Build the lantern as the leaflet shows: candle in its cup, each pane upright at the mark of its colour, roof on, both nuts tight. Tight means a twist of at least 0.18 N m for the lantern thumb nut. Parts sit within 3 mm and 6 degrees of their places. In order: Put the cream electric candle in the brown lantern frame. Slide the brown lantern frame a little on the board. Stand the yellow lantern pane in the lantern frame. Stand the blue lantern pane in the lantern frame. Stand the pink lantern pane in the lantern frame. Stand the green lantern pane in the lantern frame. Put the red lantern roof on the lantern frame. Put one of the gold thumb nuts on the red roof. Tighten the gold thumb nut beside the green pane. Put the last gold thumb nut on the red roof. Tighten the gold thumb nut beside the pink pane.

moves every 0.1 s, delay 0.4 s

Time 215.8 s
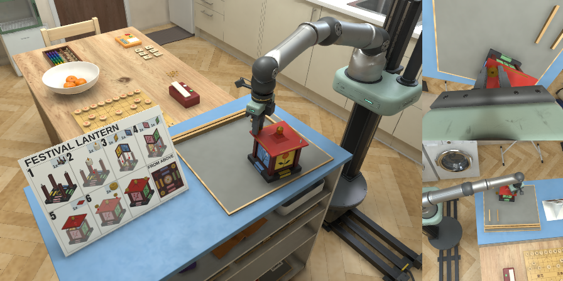C541 R535680472500600500566500575023e597619537

R500500500500552500500
R500500500500532500500
hold
hold
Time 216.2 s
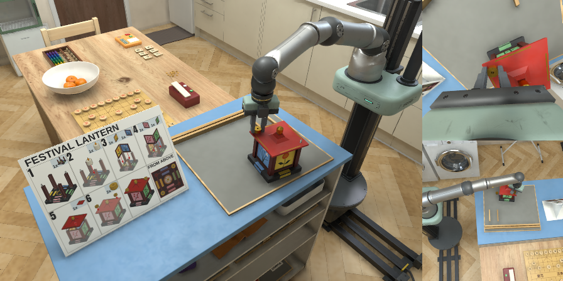C541 R535680472500600500600500500023e598618536

R500500500500500500500
R500500500500500500511
hold
hold
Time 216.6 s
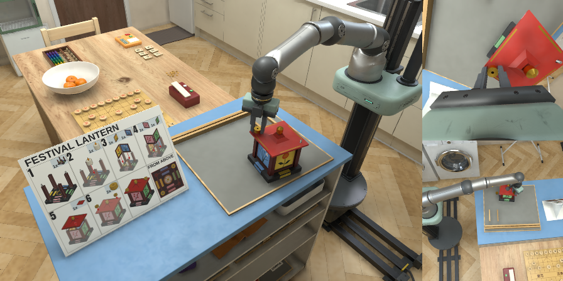C541 R535680472500600500593500462023e599618535

hold
R500500500500496500500
R500500500500477500500
R500500500500456500500
R500500500500447500500
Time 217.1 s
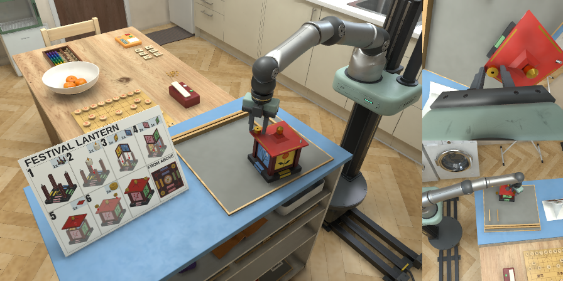C541 R535680472500600500593500462034e599618535

R500500500500445500500
R500500500500445500500
R500500500500446500500e495504505
R500500500500446500500
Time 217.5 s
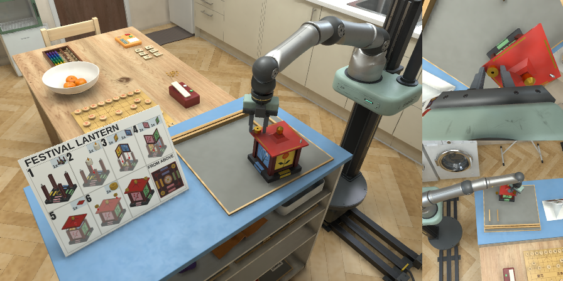C541 R535680472500600500600500497034e598618536

R500500500500445500500
R500500500500445500500
R500501500500445500500
R500501500500445500500
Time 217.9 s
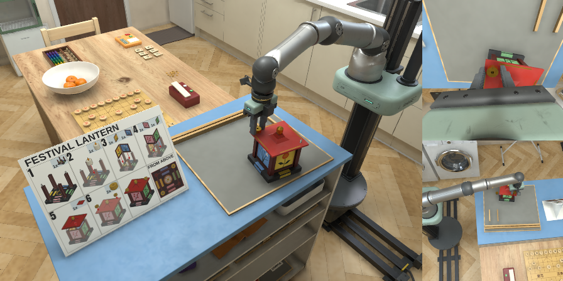C541 R535680472500600500569500572034e597618538

R501500500500445500500
R500500500500446500500
R500500500500446500500
R500500500500445501500e495503503
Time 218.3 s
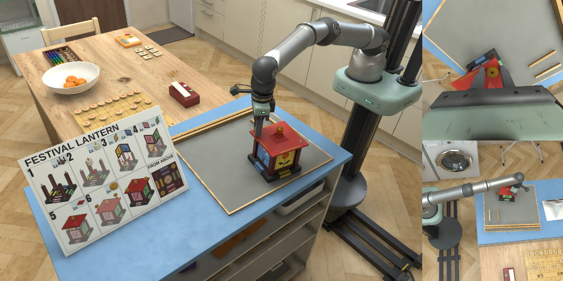C541 R534680472500600500491500600034e596620539

R500499500500445501500
R500500500500446500500
R500501500500446500500
R499500500500445500500
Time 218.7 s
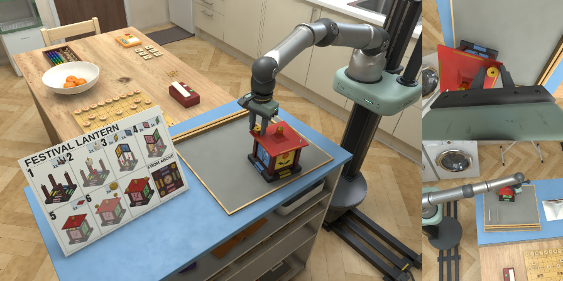C541 R535680472500600500420501560034e595621539

R500499500500445500500
R501500500500445501500
R500500500500445500500
R499500500500446500500
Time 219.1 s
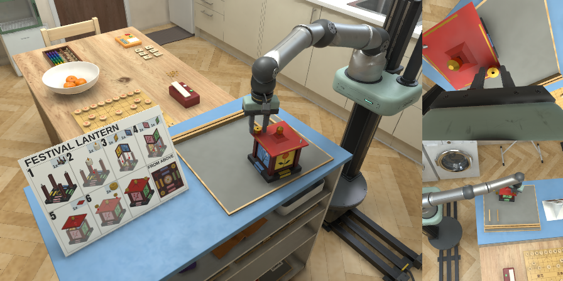C541 R535681472500600500402500480034e594622540

R500501499500445500500e497505504
R500500501500445501500
R500500500500449500466
R500500500500469500500
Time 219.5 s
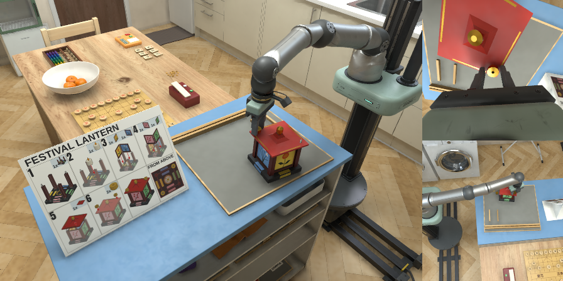C541 R535680472500600500451500413034e593623540

R500500500500490500500
hold
R500500500500504500500
R500500500500524500500
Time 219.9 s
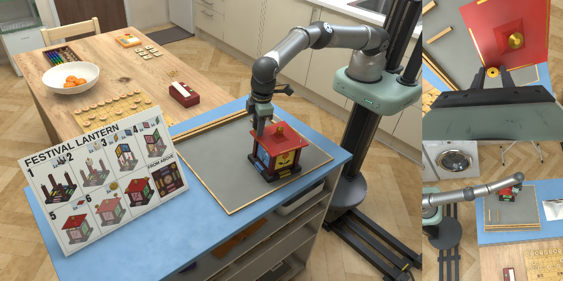C541 R535680472500600500530500405026e592624541

R500500500500545500500
R500500500500553500500
R500500500500554500500
R500500500500555500500
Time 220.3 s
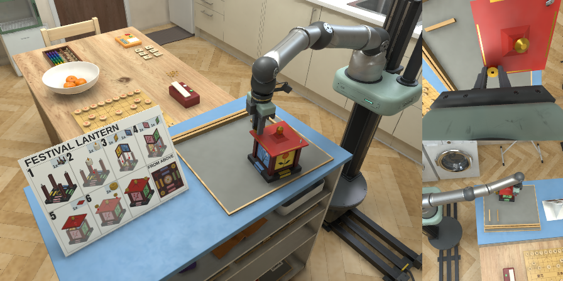C541 R535680472500600500537500407023e592624541

R500500500500555500500e500500500
R500500500500555500500
R500500500500555500500
R500500500500555500500
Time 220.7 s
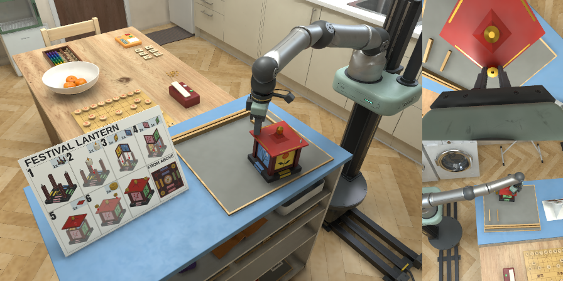C541 R535680472500600500463500407023e593623541

R500500500500555500500
R500500500500555500500
R500500500500555500500
R500500500500554500500
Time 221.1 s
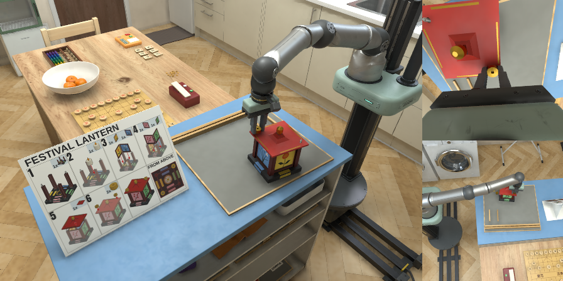C541 R535680472500600500406500466023e593622540

R500500500500554500500e500499500
R500500500500555500500
R500500500500555500500
R500500500500555500500
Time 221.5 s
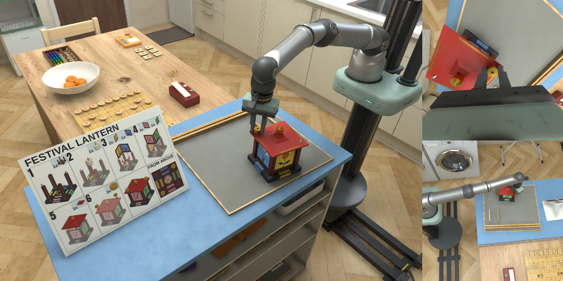C541 R535680472500600500413500549023e595621539

R500500500500555500500
R500500500500555500500
R500500500500555500500
R500500500500555500500
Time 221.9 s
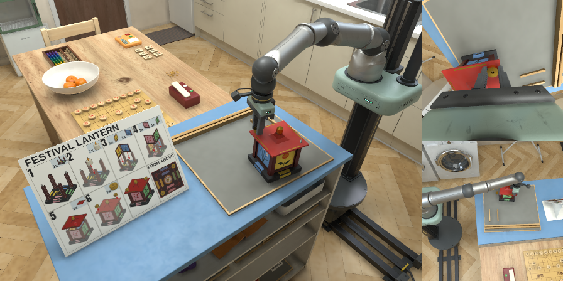C541 R534680472500600500478500598023e595620539

R500500500500555500500
R500500500500555500500
R500500500500555500500e501500500
R500500500500555500500
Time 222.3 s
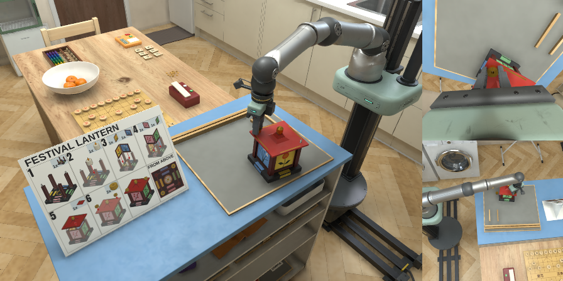C541 R535680472500600500559500581023e597619537

R500500500500551500500
R500500500500531500500
R500500500500510500500
hold
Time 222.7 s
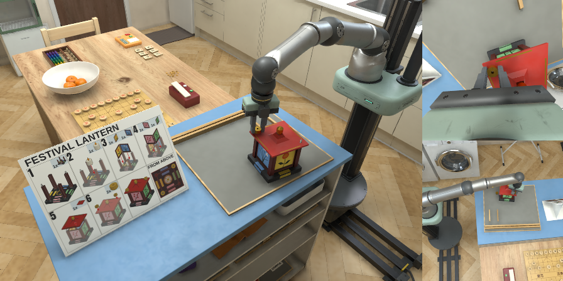C541 R535680472500600500600500509023e598618536

hold
R500500500500500500511
hold
hold
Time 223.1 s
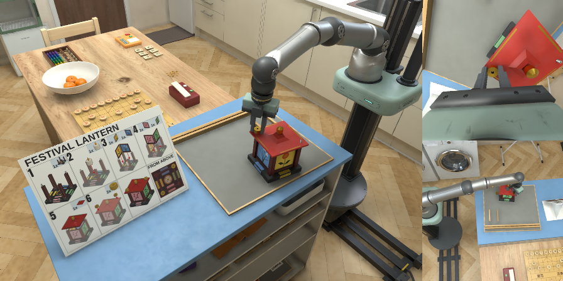C541 R535680472500600500592500461023e599618535

hold
R500500500500488500500
R500500500500465500500
R500501500500450500500
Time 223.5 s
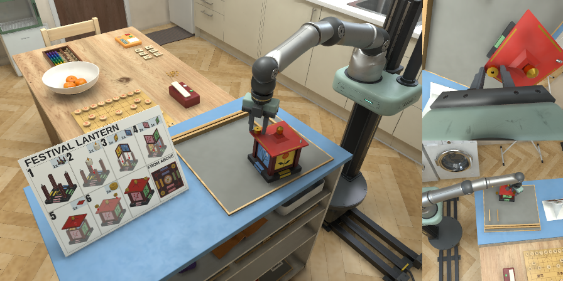C541 R535680472500600500592500461034e599618535

R500501500500446500500
R500500500500445500500
R500500500500445500500
R500500500500446500500
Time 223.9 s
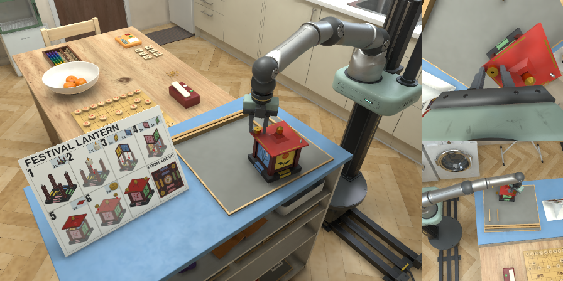C541 R535680472500600500600500496034e598618536

R500500500500446500500e495503505
R500500500500445500500
R500500500500445500500
R500500500500445500500
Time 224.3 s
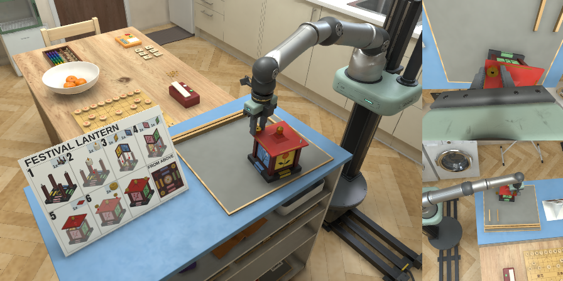C541 R535681472500600500569500572034e597618537

R500500500500445500500
R500500500500445500500
R500500500500446500500
R500500500500446500500
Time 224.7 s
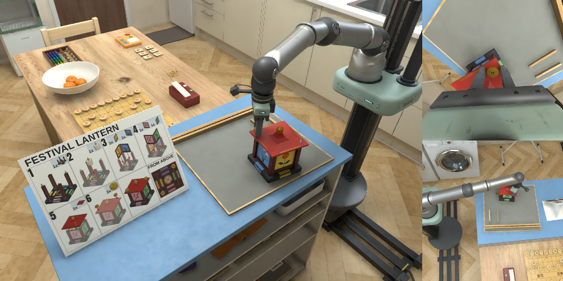C541 R535680472500600500492500600034e596619539

R500500500500445500500
R500500500500445500500e497505503
R500500500500445500500
R500501500500445501500
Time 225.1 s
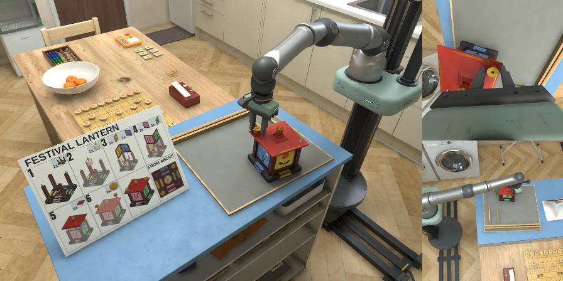C541 R535681472500600500420500560034e595620539

R500500500500446501500
R500499500500446500500
R500500500500445500500
R500501500500445500500
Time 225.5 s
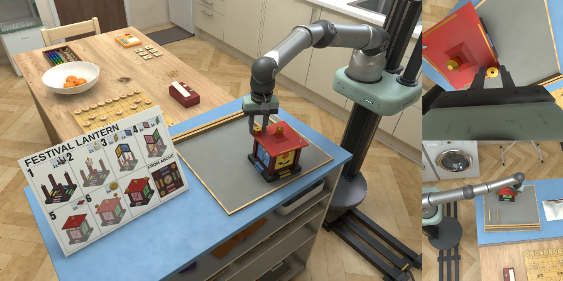C541 R535681472501600500402500480034e594622540

R500500500500446500500e497505503
R500500499500445500500
R500500500500445500500
R500500500500458500466
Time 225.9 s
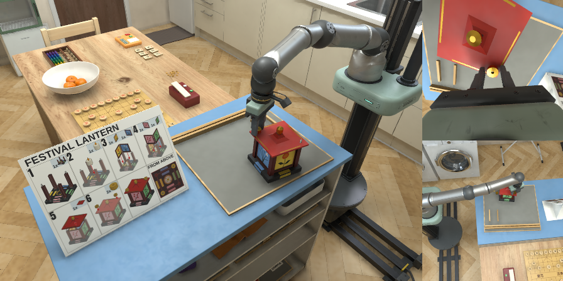C541 R535680472500600500450500413034e593623541

R500500500500480500500
hold
R500500500
R500500500500513500500
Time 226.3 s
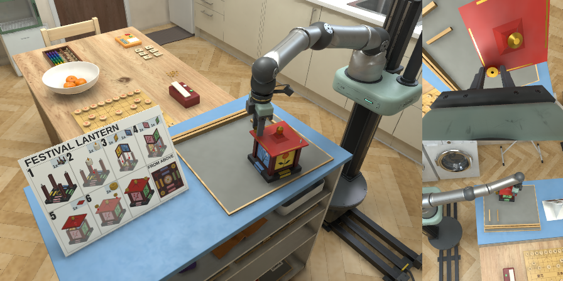C541 R535680472500600500529500404034e592625541

R500500500500536500500
R500500500500550500500
R500500500500554500500
R500500500500555500500e500499501
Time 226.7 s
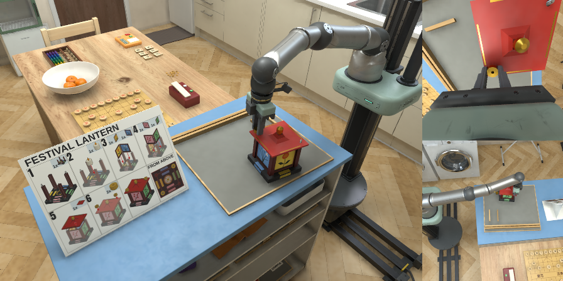C541 R535680472500600501536500407023e592625541

R500500500500555500500
R500500500500554500500
R500500500500555500500
R500500500500555500500
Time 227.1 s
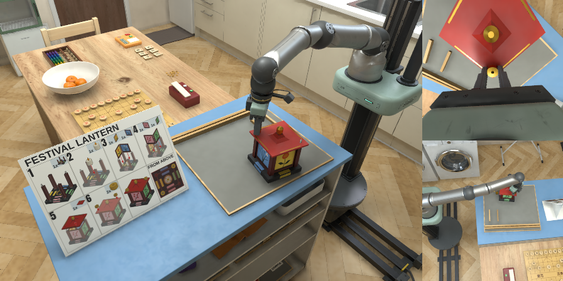C541 R535681472500600500462500408023e593623541

R500500500500554500500
R500500500500555500500
R500500500500555500500
R500500500500554500500e500500499
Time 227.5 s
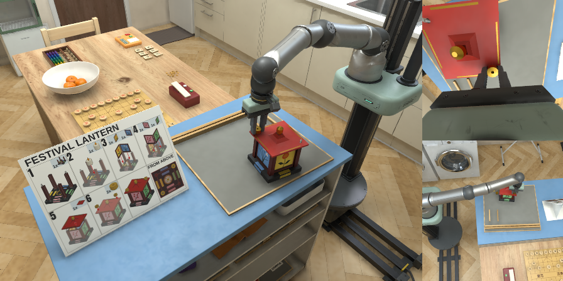C541 R535681472500600500406500467023e593622541

R500500500500555499500
R500500500500555499500
R500500500500555500500
R500500500500555500500
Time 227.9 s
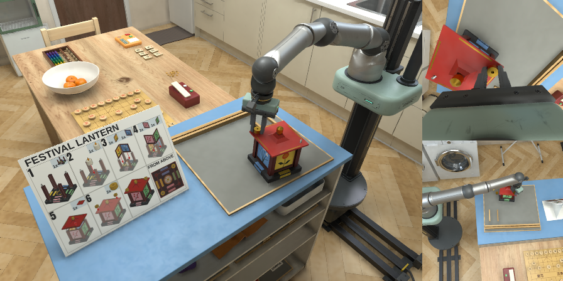C541 R535681472500600500413500549023e595621540

R500500500500555500500
R500500500500555500500
R500500500500554500500
R500500500500554500500
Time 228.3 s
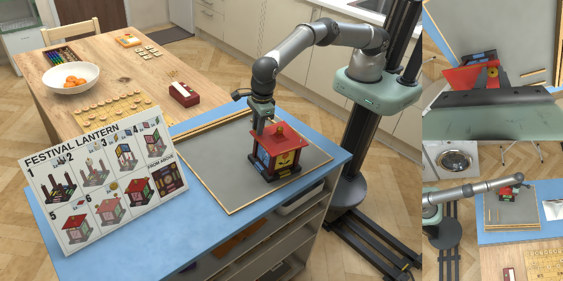C541 R535681472500600500479500598023e595620539

R500500500500555500500e500500499
R500500500500555500500
R500500500500555500500
R500500500500555500500
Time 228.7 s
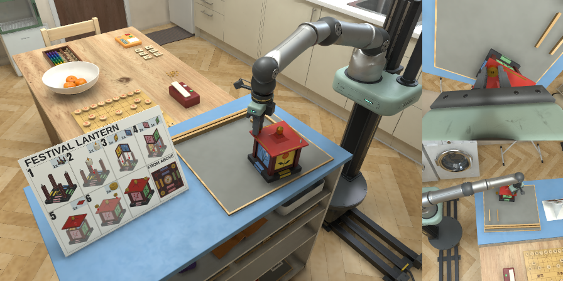C541 R535681472500600500559500581023e597619537

R500500500500555500500
R500500500500542500500
R500500500500519500500
hold
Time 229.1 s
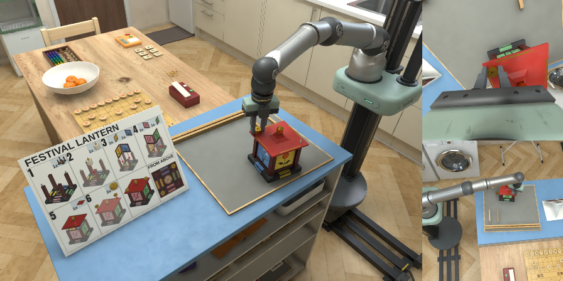C541 R535681472500600500600500509023e598618536

hold
R500500500500500500511
hold
hold
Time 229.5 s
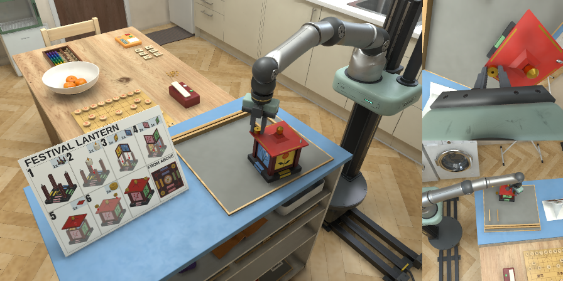C541 R535681472500600501592500461023e599618535

hold
R500500500500496500500
R500500500500476500500
R500500500500455500500
R500501500500446500500
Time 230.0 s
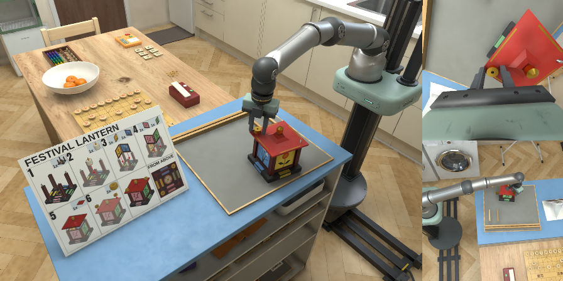C541 R535681472500600501592500461034e599618535

R500500500500445500500
R500500500500445500500
R500500500500445500500e494504506
R500500500500444500500
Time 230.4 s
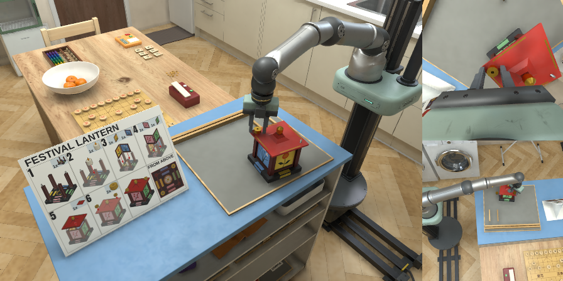C541 R535681472500600500600500497034e598618536

R500500500500445500500
R500500500500445500500
R500501500500444500500
R500501500500445500500
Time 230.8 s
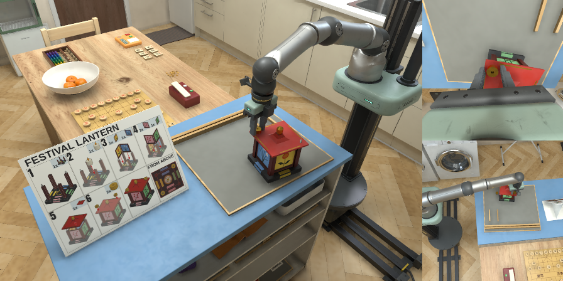C541 R535681472499600500568500573034e597619538

R500500500500445500500
R500500500500445500500
R500500500500444500500
R500500500500444500500
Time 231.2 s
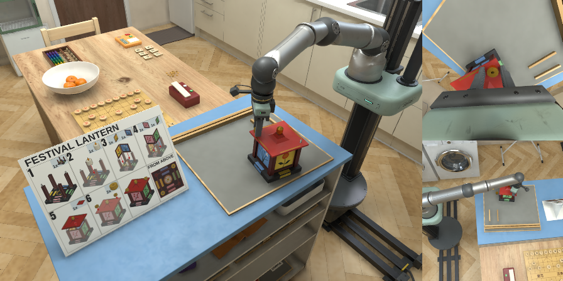C541 R534681472500600500489500599034e595620539

R500500500500445500500
R500500500500445501500e495504503
R500500500500445501500
R500500501500445500500
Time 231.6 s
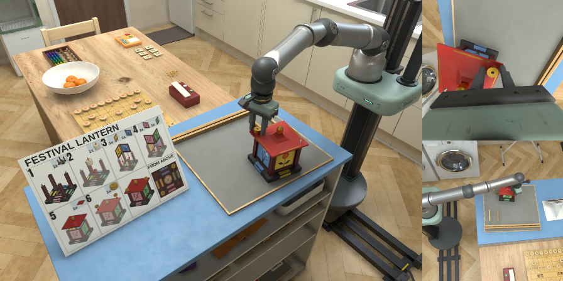C541 R535681472500600499418501557034e595621540

R501500500500444500500
R500500500500444501500
R500500500500449500466
R500500500500468500500
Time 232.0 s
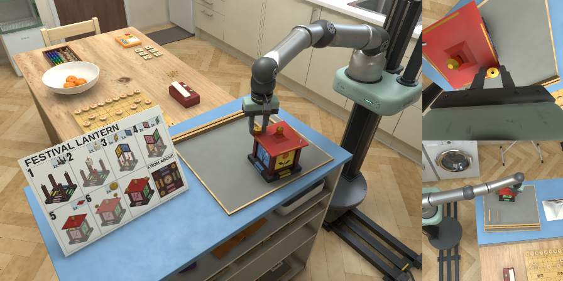C541 R534681472500600500403500476034e593623541

hold
hold
R500501499500504500500
R500501499500523500500
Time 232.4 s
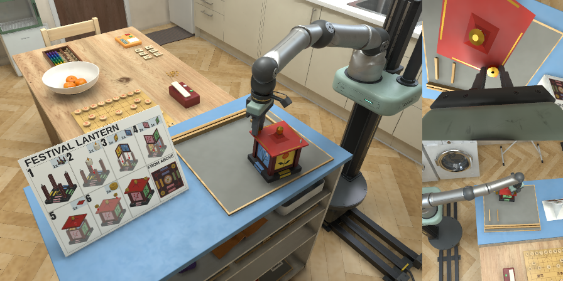C541 R534681472500600500453500412025e593623541

R500501499500543500500
R500501499500552500500
R500501499500554500500e500500500
R500501499500553500500
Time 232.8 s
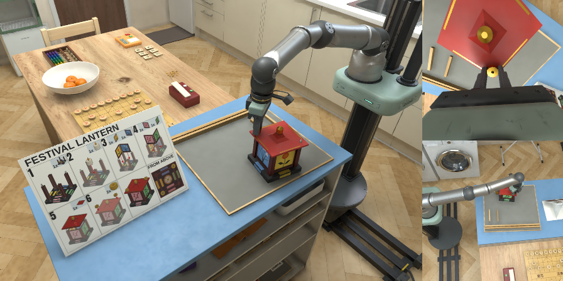C541 R535681472500600500459500409024e593623541

R500501499500553500500
R500501499500554500500
R500501499500554500500
R500501499500554500500
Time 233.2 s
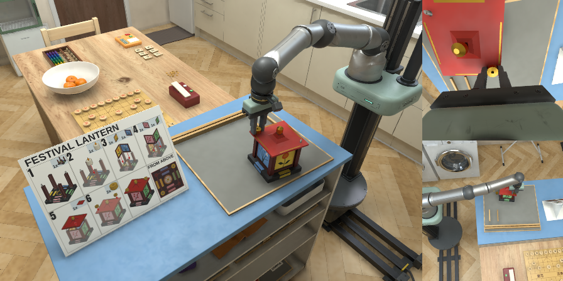C541 R535681472500600500409500459024e593623541

R500501499500553500500
R500501499500553500500
R500501499500553500500
R500501499500553500500e501499501
